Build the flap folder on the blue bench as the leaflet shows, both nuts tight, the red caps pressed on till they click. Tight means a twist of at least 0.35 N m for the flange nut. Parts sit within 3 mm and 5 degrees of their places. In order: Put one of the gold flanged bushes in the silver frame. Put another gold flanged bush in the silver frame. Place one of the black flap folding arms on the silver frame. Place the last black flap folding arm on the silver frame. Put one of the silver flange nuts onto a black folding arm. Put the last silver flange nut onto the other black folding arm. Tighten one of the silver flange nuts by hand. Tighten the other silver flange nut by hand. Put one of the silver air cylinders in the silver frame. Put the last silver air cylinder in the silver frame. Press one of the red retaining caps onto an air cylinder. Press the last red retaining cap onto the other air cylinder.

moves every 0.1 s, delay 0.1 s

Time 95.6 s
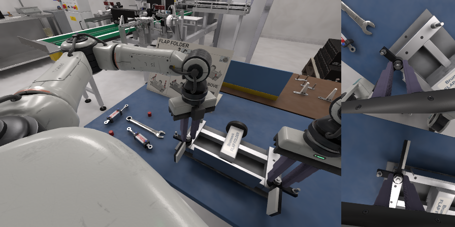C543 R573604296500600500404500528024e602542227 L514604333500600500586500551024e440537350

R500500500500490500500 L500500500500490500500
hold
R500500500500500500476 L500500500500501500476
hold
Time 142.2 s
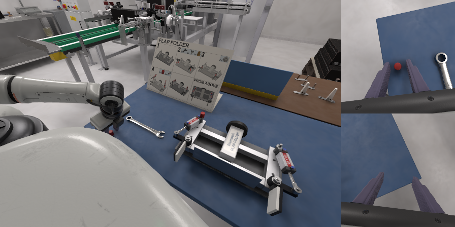C543 R626589233530592524545508411070e601539143 L434620353465591524558500581039e388540314

hold
L500500500500500500460
hold
hold
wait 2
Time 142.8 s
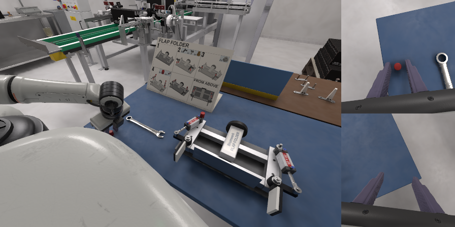C543 R626589233530592524545508411070e601539143 L434620353465591524558500582017e388540314

hold
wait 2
L500492500
L503483499500501500500
L514477497499503500500
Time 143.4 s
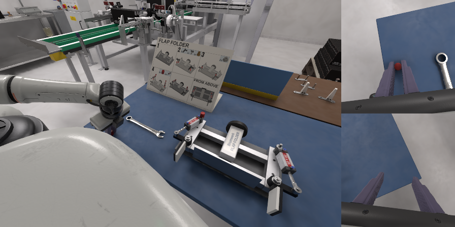C543 R626589233530592524545508411070e601539143 L434618353466591524558500581016e387540314

L526474495498506499500
L538475493498510499500
L545479490498512499500
L548483489497512499500
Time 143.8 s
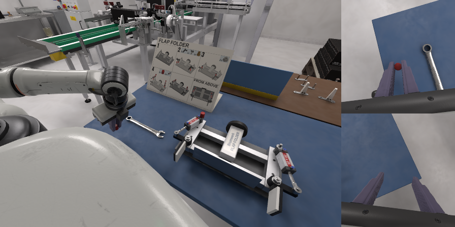C543 R626589233530592524545508411070e601539143 L447607350470592526567501574016e395540324

L549486489497512498500
L550487490498512498500
L550487490498513498500
Re500501500 L550487489498513498500e546489527
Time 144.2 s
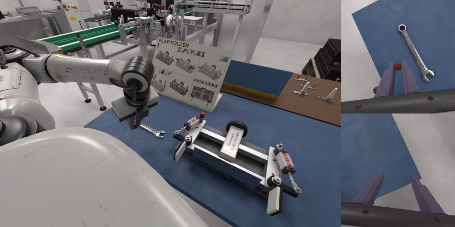C543 R626589233530592524545508411070e601539143 L469600345477593528580502560016e413538340

L550488489498513499500e549486523
L550489489499513499500
L551490489499513498500
L551491489499513498500
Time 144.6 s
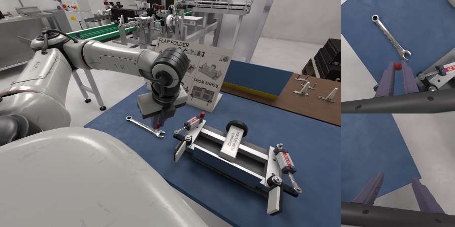C543 R626588233530592524545508411070e601539143 L492594340484594530591502542016e435532349

L551492489499513498500
L552493489500514498500e545483502
L551494489500514498500e543481498
L551494489501513498500
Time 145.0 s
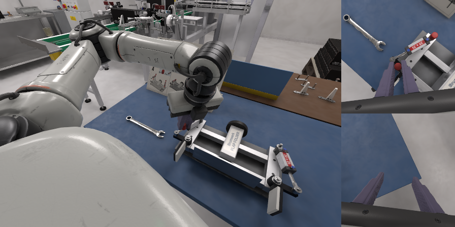C543 R626589233530592524545508411070e601540143 L515591336492594532597501523016e457526350

L551496489501513499500
L552497489501513499500
L552498489501513498500
L552499490501514498500
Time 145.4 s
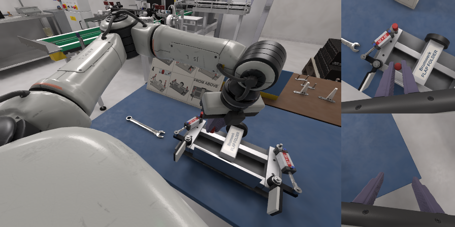C543 R626589233530592524545508411070e601539143 L538589330499594534600500503016e477525346

L552500490502514499500
L552501489502513499500
L551502489502513498500
L551502490503513498500
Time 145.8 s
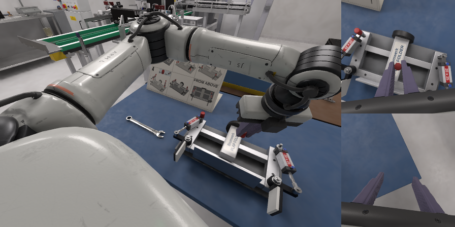C543 R626589233530592524545508411070e601539143 L561589325506593535598500483016e494525339

L551503490503514499500
L547505491503513499500
L540507493504512498500
L527509496503509498500
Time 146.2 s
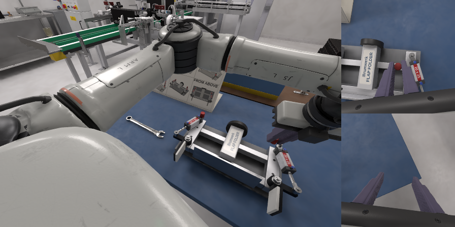C543 R626589233530592524545508411070e601539143 L582591321514592537593500464016e507527329

L514509499502506499500
L505506500
L501502501
hold
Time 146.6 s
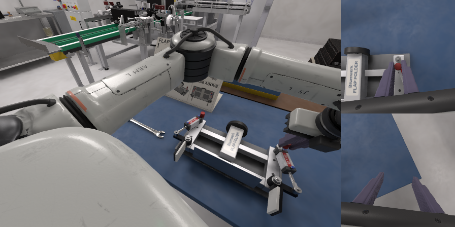C543 R626589233530592524545508411070e601539143 L588594320518591538590501457016e509529327

hold
L502500505
L505501510
L505502511
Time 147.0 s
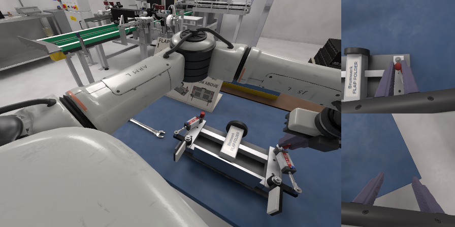C543 R626589233530592524545508411070e601539143 L589594321518591538590500457016e509529327

L504503510
L503504507
L502504504
L501505501
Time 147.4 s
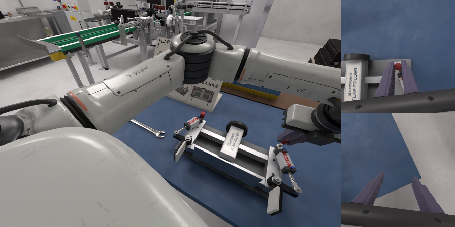C543 R626589233530592524545508411070e601539143 L590595325518591538590501457016e509530327

L500505500
L500504500
L500504500
L500505500
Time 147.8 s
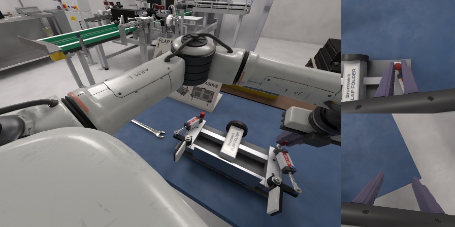C543 R626589233530592524545508411070e601539143 L591598325518591538590500457016e509531327

L500505500
L500507500
L500510500
L500510501e500501500
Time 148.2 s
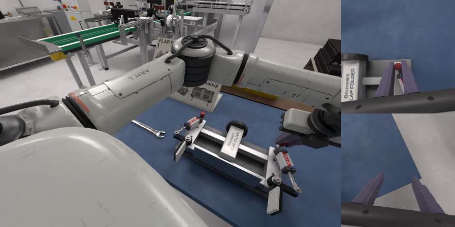C543 R626589233530592524545508411070e601539143 L591600325518591538590500457016e509532327

L500506501
L500508501
L500510501
L500510501
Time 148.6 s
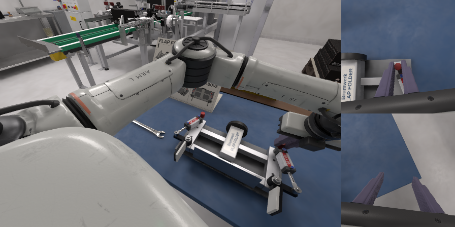C543 R626589233530592524545508411070e601540143 L591601325518590539590500457016e510532327

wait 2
L500508501
L500506501
L500504501
L500502501
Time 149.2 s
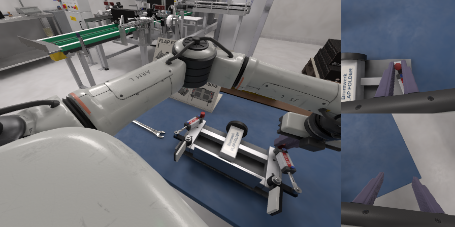C543 R626589233530592524545508411070e601540143 L591601325518590539590500457016e509532327

L500500501
L500499501
L500498501
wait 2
L500500500
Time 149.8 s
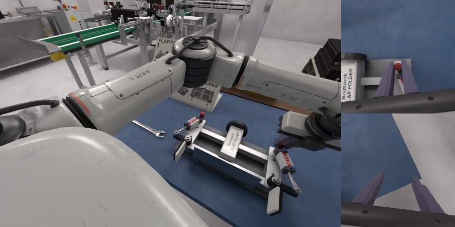C543 R626589233530592524545508411070e601540143 L591601325518591538590500457016e509532327

hold
hold
hold
L500500500500500500513
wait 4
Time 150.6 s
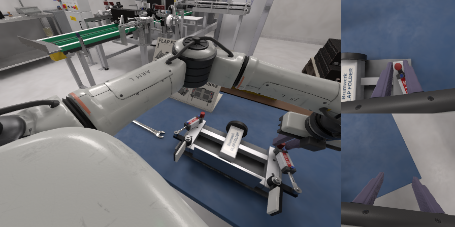C543 R626589233530592524545508411070e601539143 L591601325518591538590501457029e509532327

hold
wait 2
L500493500
L498484501500500500540
L493476504500501500500
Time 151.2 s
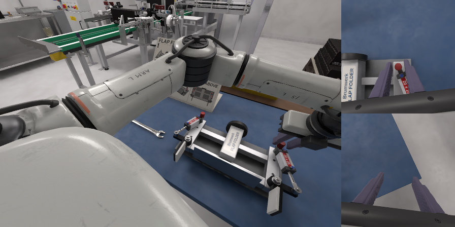C543 R626589233530592524545508411070e601539143 L591599325518591538590501457029e509531327

L486472507
L475472512500502500500
L467475517500503500500
L463479519500503500500
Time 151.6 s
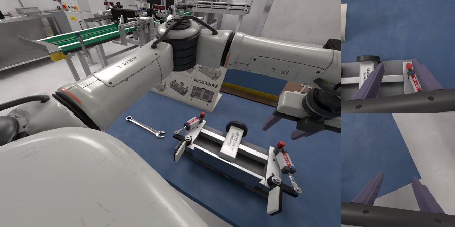C543 R626589233530592524545508411070e601539143 L580586330520590538589500454069e498524335

L462481519500503500500
L461483519500503500500
L461484519500503500500
L465487518500502501500
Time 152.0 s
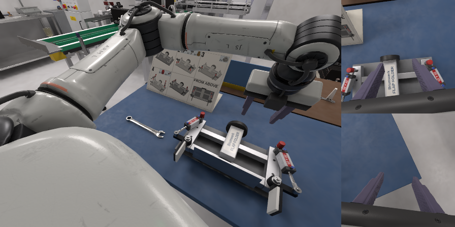C543 R626589233530592524545508411070e601539143 L563578339523590537586499449069e479521344

L471489515500502501500
L480492510
L487495506500501501500
L494498503
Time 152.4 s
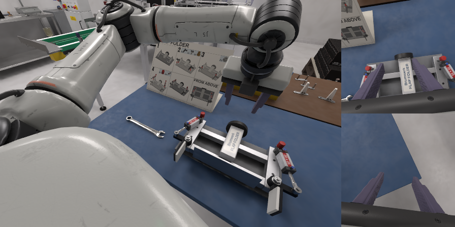C543 R626589233530592524545508411070e601539143 L553574343523590537585500447069e468520347

hold
hold
hold
hold
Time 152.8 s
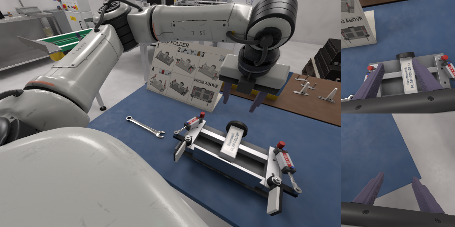C543 R626589233530592524545508411070e601539143 L553574344523590537585500447069e468520347

hold
hold
hold
hold
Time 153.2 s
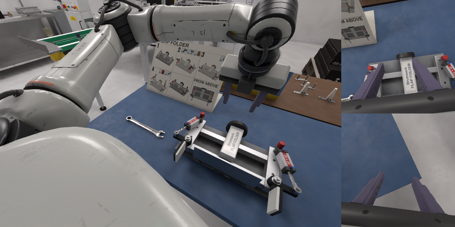C543 R626589233530592524545508411070e601539143 L553574344523590537585500447069e468520347

hold
hold
hold
hold
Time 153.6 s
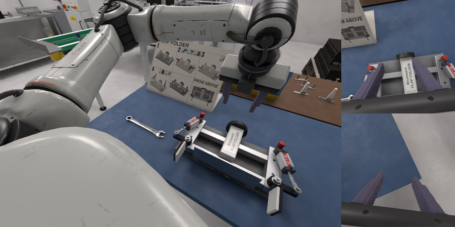C543 R626589233530592524545508411070e601539143 L553574344523590537585500447069e468520347

done
